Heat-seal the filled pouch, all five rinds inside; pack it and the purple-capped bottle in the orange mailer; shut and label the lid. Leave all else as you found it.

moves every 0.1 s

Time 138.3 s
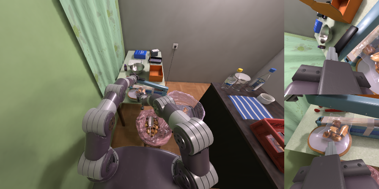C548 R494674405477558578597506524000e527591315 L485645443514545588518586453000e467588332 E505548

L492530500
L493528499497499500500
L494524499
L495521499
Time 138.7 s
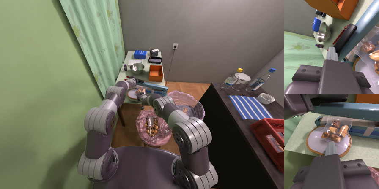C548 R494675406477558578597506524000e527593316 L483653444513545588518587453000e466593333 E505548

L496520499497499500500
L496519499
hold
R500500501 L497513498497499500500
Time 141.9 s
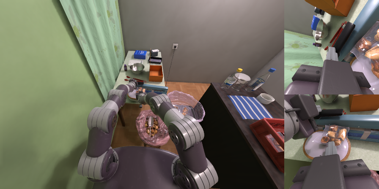C548 R494674411486557581599500516000e522593320 L481661445512543589519587455000e466600336 E505548

L496525498
hold
hold
L496524498494499500500
hold
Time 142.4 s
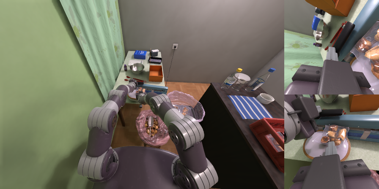C548 R494674412486557581599500516000e522593320 L481662445512542590519588456000e466601336 E505548

hold
hold
hold
hold
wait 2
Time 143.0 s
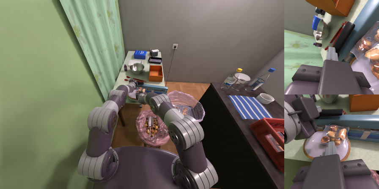C548 R494674412486557581599500516000e522593320 L481661445512542590519588456000e466601336 E505548

hold
hold
hold
hold
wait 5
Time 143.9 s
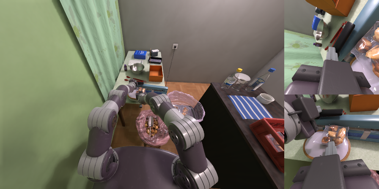C548 R494674412486557581599500516000e522593320 L481661445512542590519588456000e466601336 E505548

hold
hold
hold
hold
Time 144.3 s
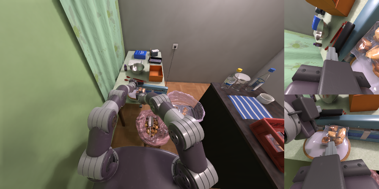C548 R494674412486557581599500516000e522593320 L481661445512542590519588456000e466601336 E505548

hold
hold
hold
hold
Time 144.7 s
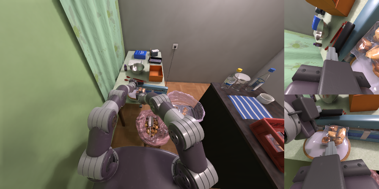C548 R494674412486557581599500516000e522593320 L481661445512542590519588456000e466601336 E505548

R499501501 L497523498
R499499496499497502500 L497517498
R499497491498494503507 L498510498
R500494490497494503500 L499503498
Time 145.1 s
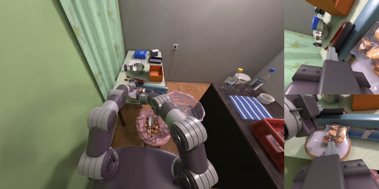C548 R494673409482557580598503520004e525592317 L481661444512544589519587455000e466599335 E505548

R500492493496496501506 L500495498496500500500
R501489497496496500500 L502488497
R502489500495495500505 L503482497496501500500
R502489501494495499500 L506477497
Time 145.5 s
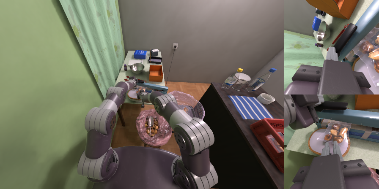C548 R495669407476562575596505526015e528588315 L483652444513545588519586453000e467592333 E505548

R503489501494496498505 L508475497497501500500
R503488502495497497500 L510474496498502500500
R503488501496498497506 L511473496
R502488501496498497500 L507475497
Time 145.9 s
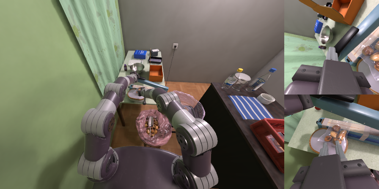C548 R496665407475568569595504531026e530584315 L487638443515546588518586452000e468583329 E505548

R502488501496498496506 L501476499499501501500
R502489501495498496500 L489477501499499502500
R501489500496499496500 L482476502
R502493499497500497500 L487484501500498501500
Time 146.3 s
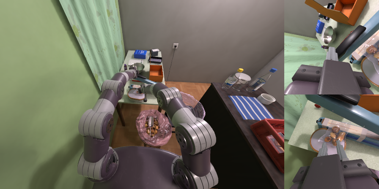C548 R497660407477573564594501533032e530579316 L484629442514547587517586451000e467578327 E505548

R502497498499500499500e494475518 Le498499501
Re494478517 L499500499
Le499504499
Le499505499
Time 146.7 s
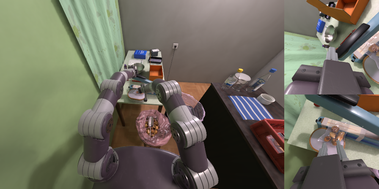C548 R498660407478574563594500533032e529573320 L483629443513547587517586451000e466577327 E505548

Le500506499
Le500506499
Le500506499
Le500506499
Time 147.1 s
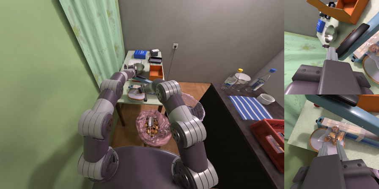C548 R498660407478574563594500533032e529573320 L483628443513547587517586451000e466577328 E505548

Le500506499
Le500506499
Le500506499
Le500506499
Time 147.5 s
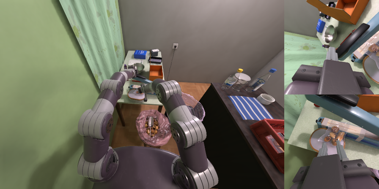C548 R498660407478574563594500533032e529573320 L483628443513547587517586451000e466577327 E505548

Le500506499
Le500506499
Le500506499
Le500506499
Le500506499
Le500506499
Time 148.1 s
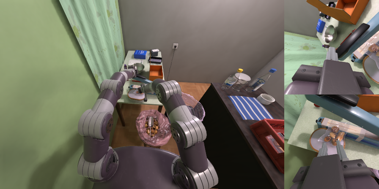C548 R498660407477574563594500533032e529573320 L483629443513547587517586451000e466577327 E505548

Le500506499
Le500506499
Le500506499
L498499498501500500500
Re500503501 L490498491506501501500e494488497
L482498482510504500500
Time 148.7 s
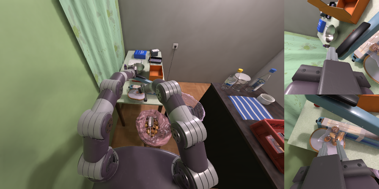C548 R497661407477574563594501533032e529574320 L481629442512545589516587454000e465576327 E505548

L480497476512506500507
L478504473512512500500
L479512469512519500509
L486527466506524501500
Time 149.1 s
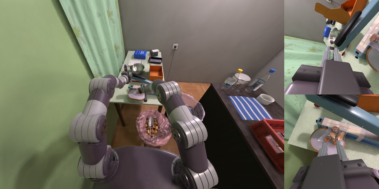C548 R497661407477574563594500533032e529574320 L472631431527529592509594468013e457572323 E505548

L495539465500525504510
L500546466497525506500
L502549467497525508503
L504547474497525508500
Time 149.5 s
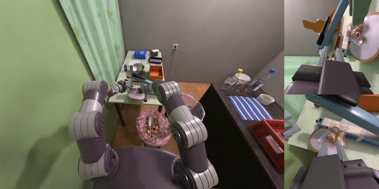C548 R498661407477574563594500533032e529574320 L471649417555534576490593466026e447579326 E505548

L506544482498524509500
L508541489498523509500
L510538494499522509500
L508527497499516506500
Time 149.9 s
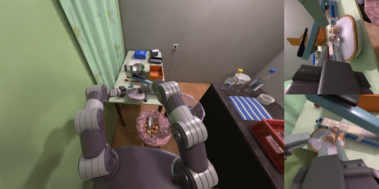C548 R498661407477574563594500533032e529574320 L474667412572544554468590470026e442592333 E505548

L504512498500507503500
hold
hold
hold
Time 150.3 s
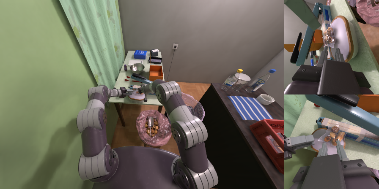C548 R498661407477574563594500533032e529574320 L475670412574546549464589472026e442595335 E505548

hold
hold
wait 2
L506501502
L511504505
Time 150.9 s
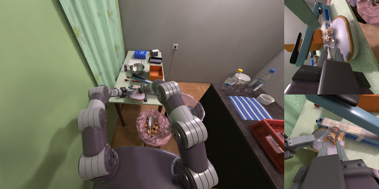C548 R498661407477574563594500533032e529574320 L477671413574546549464589472026e443596335 E505548

L514505507
L513504507
L513505506
L511505506
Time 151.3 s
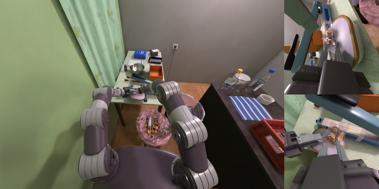C548 R498661407477574563594500533032e529574320 L482673416574546549464589472026e446599337 E505548

L507502503
L504500500
hold
L501499499500500500497
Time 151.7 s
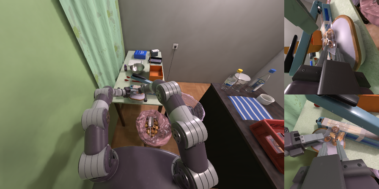C548 R498661407477574563594500533032e529574320 L483674417574546549464589472026e447601337 E505548

hold
L500498499500500500497
hold
L500499499500500500497
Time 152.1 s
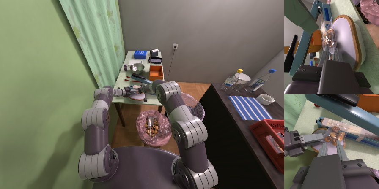C548 R498661407477574563594500533032e529574320 L483674417574546549464589472017e447601337 E505548

L501499499
L501499499500500500497
hold
L501499499500500500497
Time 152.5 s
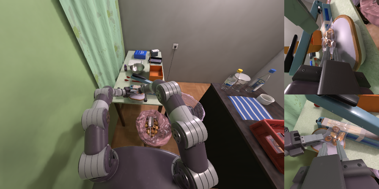C548 R498661407477574563594500533032e529574320 L483674417574546549464589472011e447601337 E505548

hold
L501499499500500500497
hold
L500499499501500500497
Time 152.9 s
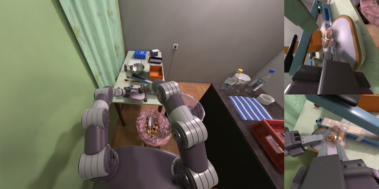C548 R498661407477574563594500533032e529574320 L483674417574546549464589472002e447601337 E505548

hold
hold
L501498499
hold
